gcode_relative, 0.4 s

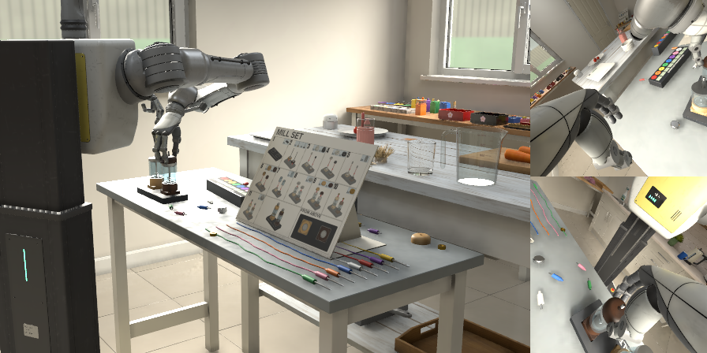R 478 -1 140, 0 0 -100, -100 8 0, 42, tips 14 21 134, 26 79 135, 7 80 135, -11 47 60. L 702 235 221, -3 -1 -100, -53 85 0, 61, tips 12 -12 134, 25 -89 135, 7 -89 135, -11 -44 71. Base. Camera -1281 -1116 529, 89 39 -22, 40 -92 0

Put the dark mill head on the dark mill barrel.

T1 G91 G1 X0.0 Y0.0 Z0.0 A0.0 B0.0 C0.0 S44.7
T1 M100 (thumb) 0.9 -21.4 4.1
T1 M100 (index) 1.7 8.6 1.7
T1 M100 (middle) 0.2 10.9 3.0
